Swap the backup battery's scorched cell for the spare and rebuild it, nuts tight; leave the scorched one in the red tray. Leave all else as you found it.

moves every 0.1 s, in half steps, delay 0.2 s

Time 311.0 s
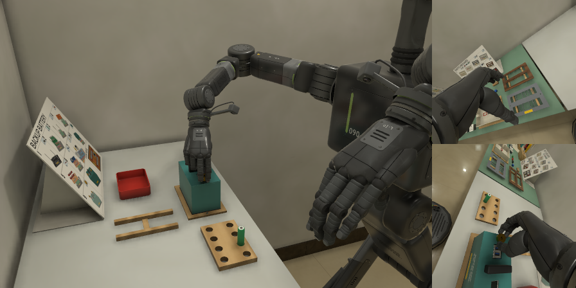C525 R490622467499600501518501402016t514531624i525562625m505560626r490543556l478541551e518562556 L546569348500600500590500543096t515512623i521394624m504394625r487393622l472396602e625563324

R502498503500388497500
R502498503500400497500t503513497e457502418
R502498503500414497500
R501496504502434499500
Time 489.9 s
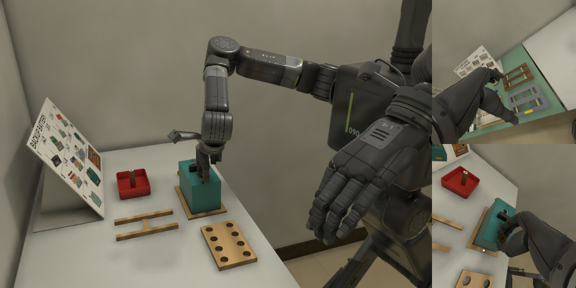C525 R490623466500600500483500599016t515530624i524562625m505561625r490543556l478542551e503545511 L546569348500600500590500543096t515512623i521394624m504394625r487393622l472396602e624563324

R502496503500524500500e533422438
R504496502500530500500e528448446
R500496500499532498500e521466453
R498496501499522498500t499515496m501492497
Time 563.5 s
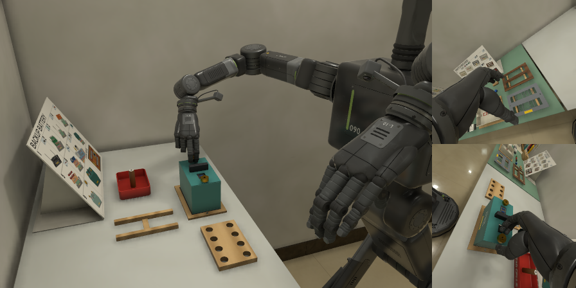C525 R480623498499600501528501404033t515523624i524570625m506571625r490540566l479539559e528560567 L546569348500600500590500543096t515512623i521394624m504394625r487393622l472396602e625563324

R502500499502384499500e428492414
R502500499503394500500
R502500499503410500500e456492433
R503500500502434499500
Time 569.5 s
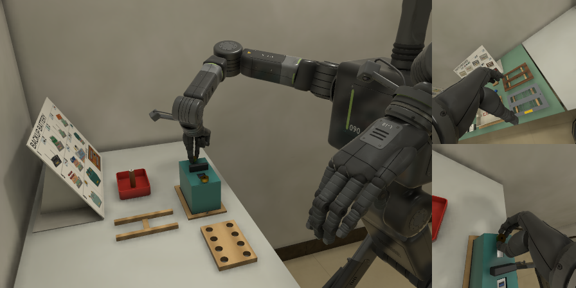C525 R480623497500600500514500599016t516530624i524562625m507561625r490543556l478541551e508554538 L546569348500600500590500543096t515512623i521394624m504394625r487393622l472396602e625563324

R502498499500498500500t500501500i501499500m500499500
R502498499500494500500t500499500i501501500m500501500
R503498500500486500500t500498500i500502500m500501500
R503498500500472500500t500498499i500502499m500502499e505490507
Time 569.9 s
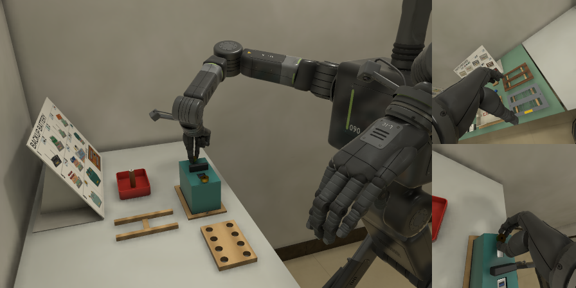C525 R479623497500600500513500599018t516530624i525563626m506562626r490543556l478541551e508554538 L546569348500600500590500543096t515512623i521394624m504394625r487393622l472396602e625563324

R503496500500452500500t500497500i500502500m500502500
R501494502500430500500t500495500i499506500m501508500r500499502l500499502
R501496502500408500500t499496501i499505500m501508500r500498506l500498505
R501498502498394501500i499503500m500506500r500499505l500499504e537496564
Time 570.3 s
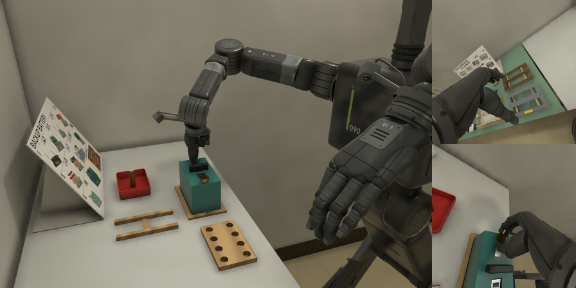C525 R480623497500600500487500599024t516527624i525566625m506565625r490543556l478541551e510552542 L546569348500600500590500543096t515512623i521394624m504394625r487393622l472396602e625563324

R504498502498388501500m500501500r500499503
R504498502500386500500r500500502l501500502
R504500502500386500500m500499500r500500502
R501498502498388501500r500500502
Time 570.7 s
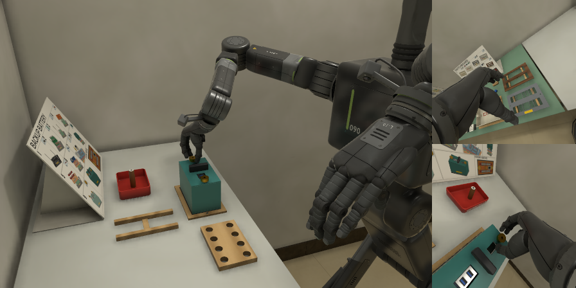C525 R480623497500600500423500564032t515524625i524570625m507571625r490541561l478540555e519553557 L546569348500600500590500543096t515512623i521394624m504394625r487393622l472396602e625563324

R501498502498392501500r500500502l500500502
R500498503498396501500r500500502
R498498501498406501500r500500502
R498498501498414501500l500500501
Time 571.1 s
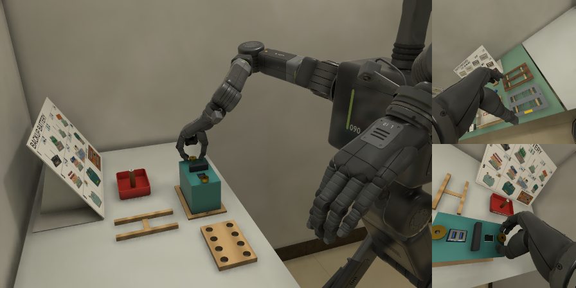C525 R480623497501600501400501490032t515524625i524570625m507571625r490541564l478540558e536561573 L546569348500600500590500543096t515512623i521394624m504394625r487393622l472396602e625563324

R500498500498418501500r500499501
R498498501497420500500
R498498501499420498500l501499501
R498498501500420500500
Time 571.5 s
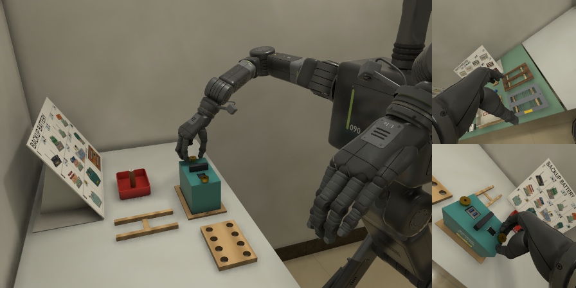C525 R480623497500600501424500435032t515524625i524570625m507571625r490540566l478540559e542564577 L546569348500600500590500543096t515512623i521394624m504394625r487393622l472396602e625563324

R499498498500420500500
R499498498498418501500
R499498498498410501500
R502498499500400500500
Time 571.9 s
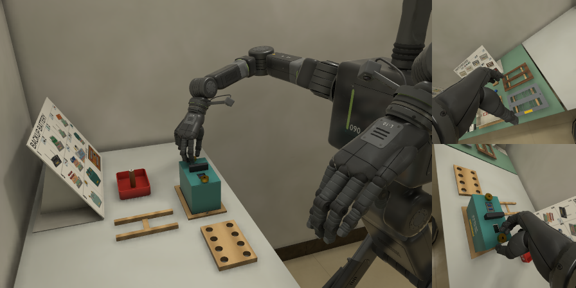C525 R480623498500600501471501404032t515524625i524570625m507571625r490540566l479539560e537562574 L546569348500600500590500543096t515512623i521394624m504394625r487393622l472396602e625563324

R500498497500390500500
R500500497500386500500e419484422
R500500497500386500500
R502498499502384499500e433486415
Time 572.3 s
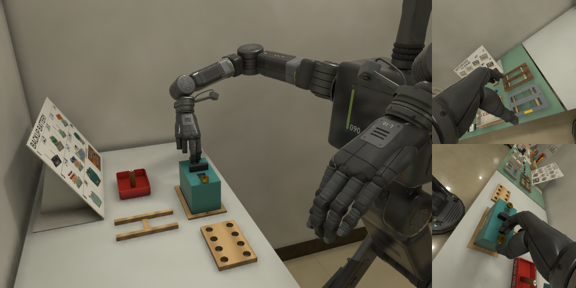C525 R480623498499600500541500409032t515524625i524570625m507571625r490540566l479539560e524559563 L546569348500600500590500543096t515512623i521394624m504394625r487393622l472396602e625563324

R503500500502396499500
R503500500503412500500
R503498500503440500500
R501500502503472500500
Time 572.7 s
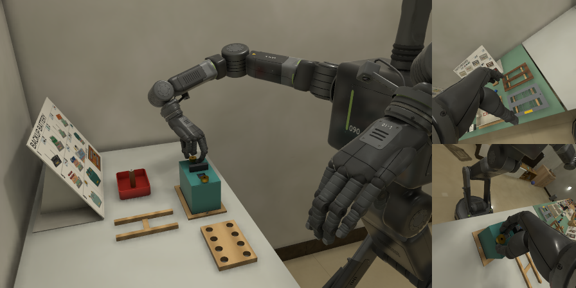C525 R480623497500600499593499462032t515524625i524570625m507571625r490540566l479539560e512558548 L546569348500600500590500543096t515512623i521394624m504394625r487393622l472396602e625563324

hold
R502498503
hold
hold
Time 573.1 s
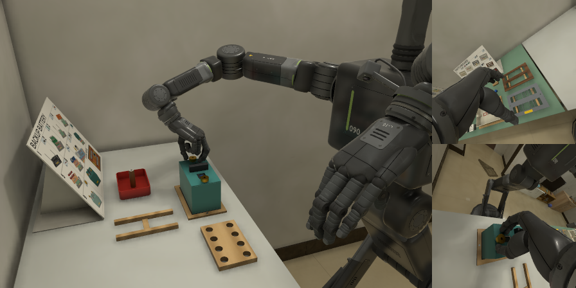C525 R480624497500600500598500481032t515524625i524570625m507571625r490540566l479539560e511558545 L546569348500600500590500543096t515512623i521394624m504394625r487393622l472396602e625563324

hold
Rt500504500i500497500m500497500
Rt500506500i500495500m500495500
Rt500506500i500495500m500495500
Rt500501500i500495500m500495500
Ri500495500m500495500
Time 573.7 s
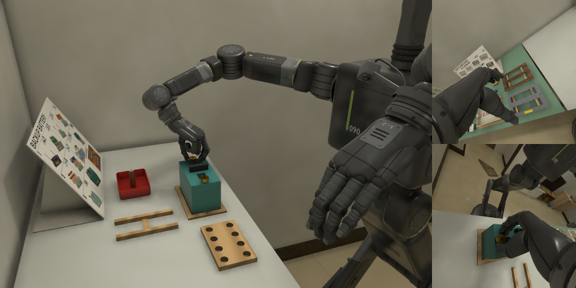C525 R480623497500600500598500481025t515527625i524567625m507567625r490540566l479539560e511558545 L546569348500600500590500543096t515512623i521394624m504394625r487393622l472396602e625563324

Ri500495500m500495500
Ri500495500m500495500
Ri500499500m500494500
Rt500507498i499498499m500498499l500500499
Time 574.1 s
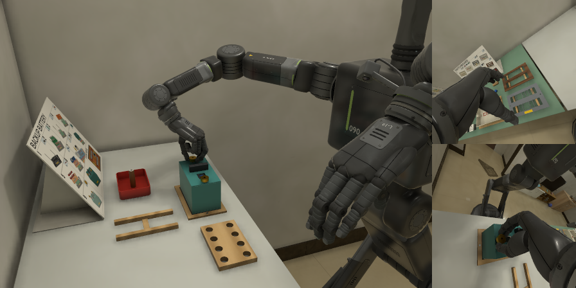C525 R480623497500600500598500481020t515526625i524561626m507561626r490540566l479539560e511558545 L546569348500600500590500543096t515512623i521394624m504394625r487393622l472396602e625563324

Rt501514496i499495498m499497497r500500498l500500498
R500500500500504500500t501514496m499496497r500500497l501500497
R502498499500518500500t501512497i499494498r500500497e507494510
R503498500498538501500r500500497l501501497
R503498500498562501500r500500497
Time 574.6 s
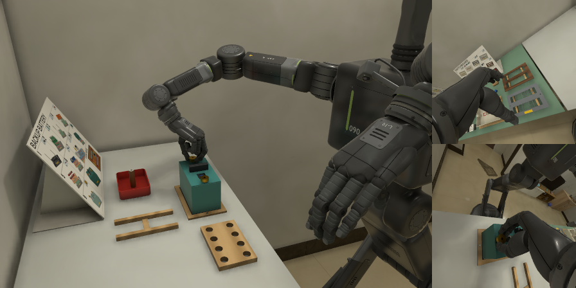C525 R480624497500600500597500476017t515529624i524561626m506560625r490540563l479539557e511558546 L546569348500600500590500543096t515512623i521394624m504394625r487393622l472396602e625563324

R503498500500580500500t501512497i499493498r500500497l500500498
R502498503500586500500r500500497l500500498e545504561
R502498503498588501500t502513497m500495498l500500498
R502498503498590501500t503515496i498492497m500494497r500501497l500501498
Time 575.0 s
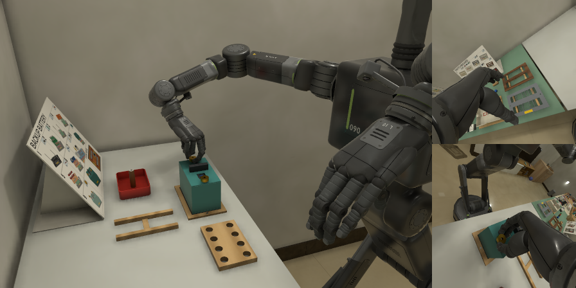C525 R480624497500600501573500432017t514529624i524561625m506560625r490540560l479539554e518558556 L546569348500600500590500543096t515512623i521394624m504394625r487393622l472396602e625563324

R504498502498588501500t504515496m500493497l500501498
R504498502500586500500
R502498503500586500500r500501499l500501499
R502498503500586500500
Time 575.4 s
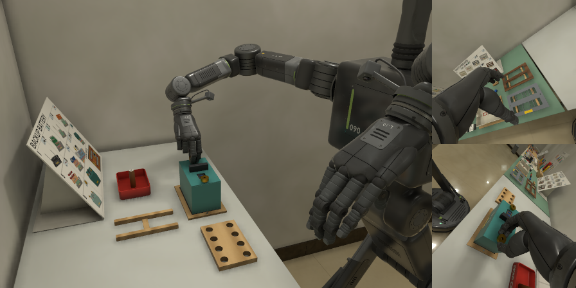C525 R480624497500600500519500402016t514530624i524561625m506561625r490541557l478541552e530561568 L546569348500600500590500543096t515512623i521394624m504394625r487393622l472396602e625563324

R504498502498582501500
R504498502498566501500i498490497m500492497r499502499
R504498502500546500500
R504498502501524502500
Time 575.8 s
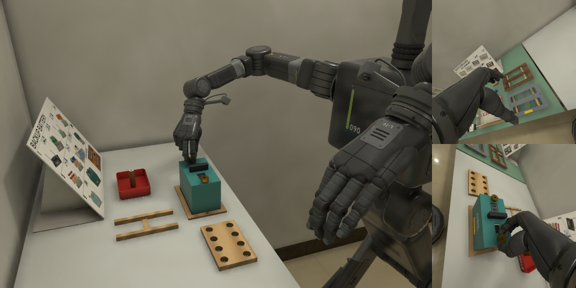C525 R480624497500600499464499407016t514530624i524561625m506561625r490542556l478541551e539563576 L546569348500600500590500543096t515512623i521394624m504394625r487393622l472396602e625563324

hold
hold
R504498502502500499500
R504498502502510499500t505521493i498486495m500488495
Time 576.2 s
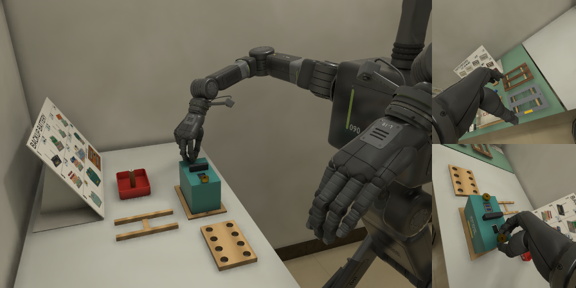C525 R479623497499600499454499411016t514530624i524561626m506561625r490543556l478541551e541564577 L546569348500600500590500543096t515512623i521394624m504394625r487393622l472396602e625563324

R504498502502522499500t505523492i497485495m500487494
R504498502501532502500
R504498502501536502500
R506500501503538500500i497485494
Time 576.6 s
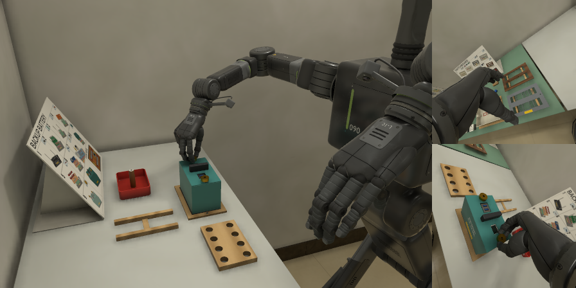C525 R479623498500600499442499418016t514530624i524561626m507561625r490543556l478541551e542564577 L546569348500600500590500543096t515512623i521394624m504394625r487393622l472396602e625563324

R506500501502540499500
R504500502502540499500
R504500502502540499500
R504500502503540500500t506524491
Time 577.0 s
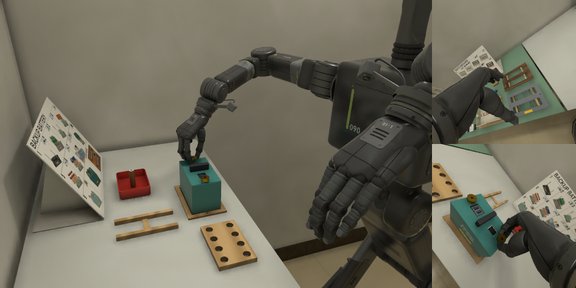C525 R480623498500600499422499437016t514530624i523561626m507561625r490543556l478541551e543564578 L546569348500600500590500543096t515512623i521394624m504394625r487393622l472396602e625563324

R504500502503540500500
R506500501502540499500
R506500501502540499500
R504500502503540500500t508523491m498487494
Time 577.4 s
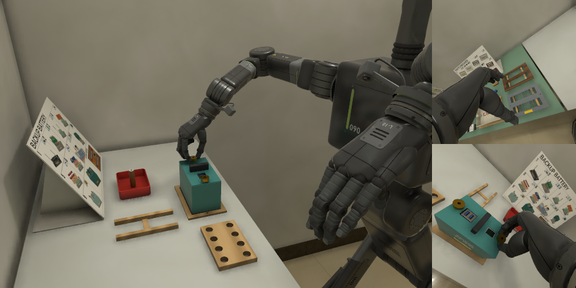C525 R480623498500600499408499462016t513531624i523561625m507561625r490543556l478541551e541564576 L546569348500600500590500543096t515512623i521394624m504394625r487393622l472396602e625563324

R506500501503542500500
R504500499502542499500
R503500500502538499500
R504498502502530499500
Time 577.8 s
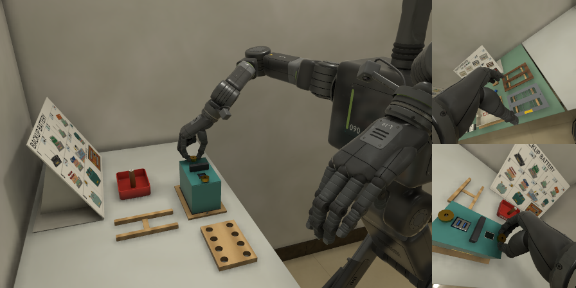C525 R480623497499600499401499490016t513531624i523561625m506561625r490543556l478541551e536563573 L546569348500600500590500543096t515512623i521394624m504394625r487393622l472396602e625563324

R506498501502522499500
R503498500500494500500
hold
Rt510523492
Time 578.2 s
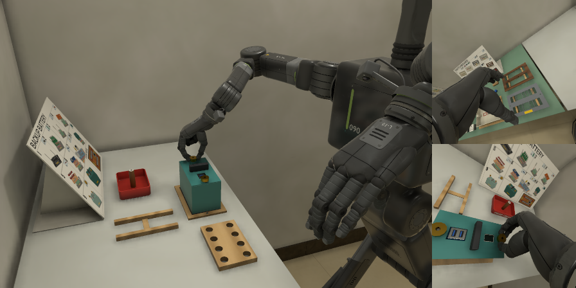C525 R479624497499600498400499501015t512531623i523561625m506561625r490543556l478541551e533563571 L546569348500600500590500543096t515512623i521394624m504394625r487393622l472396602e625563324

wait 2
Rt506515496i499490497m500491497
Rt501504499i500498499m500498499
Rt500499500i500501500m500501500
Rt500499500i499501500m500501500
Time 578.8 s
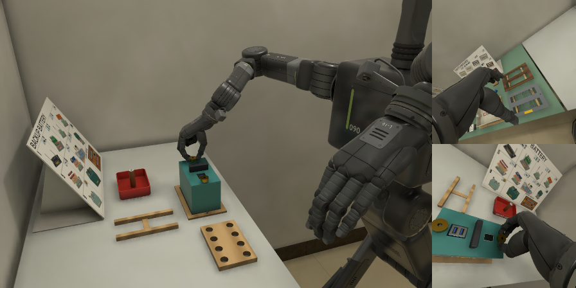C525 R479624497499600498400499498017t513530624i524562626m506562625r490543556l478541551e534563572 L546569348500600500590500543096t515512623i521394624m504394625r487393622l472396602e625563324

Rt501498500i499501500m500501500
Rt501497500i499502500m500501500
Rt501493500i500507499m500506499r500499502l500499502
Rt501489500i500513499m500513499r501497503l500499504
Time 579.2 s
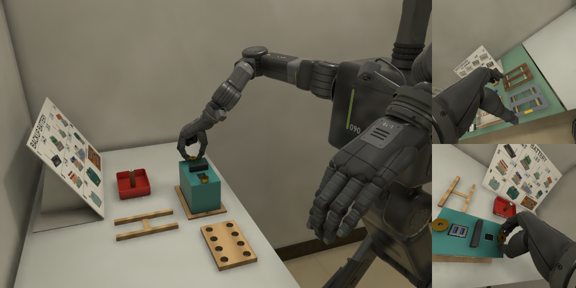C525 R480623497499600498400499498022t513528624i523565626m506565626r490543556l478541551e534563572 L546569348500600500590500543096t515512623i521394624m504394625r487393622l472396602e625563324

R500498500t501485500i500516499m500517499r500498506l500499503
Rt501485500i500515500m500516500r500499504l501499505
Rm500509500l501499504
Rt500495500i500504500r500500502l501499504
